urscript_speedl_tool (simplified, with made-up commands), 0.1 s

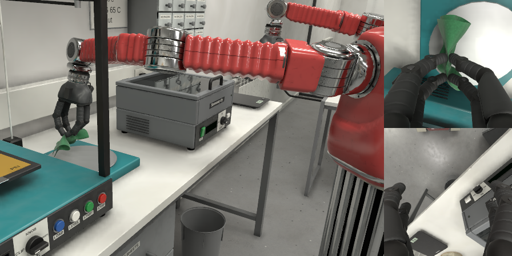R 291 247 1322, 0 100 0, -95 0 -30, 126, tips 18 -74 147, 18 74 147, -18 74 147, -18 -74 147. L -343 387 1019, -18 98 -12, 95 14 -28, 0, tips 19 7 148, 18 -8 148, -18 -8 147, -18 8 146. Camera 1349, 2 33 94, 100 -6 0

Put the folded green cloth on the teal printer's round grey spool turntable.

right: speedl(in_tool([0.000, 0.000, 0.000, 0.00, 0.00, 0.00]), a=5)
right: rq_move(0)
right: set_thumb([0.000, 0.000, 0.000])
right: set_index([0.000, 0.000, 0.000])
right: set_middle([0.000, 0.000, 0.000])
right: set_ring([0.000, 0.000, 0.000])
left: speedl(in_tool([-0.006, 0.067, 0.058, -0.21, 0.04, 0.04]), a=5)
left: rq_move(254)
left: set_thumb([0.000, 0.000, 0.000])
left: set_index([0.000, 0.000, 0.000])
left: set_middle([0.000, 0.000, 0.000])
left: set_ring([0.000, 0.000, 0.000])
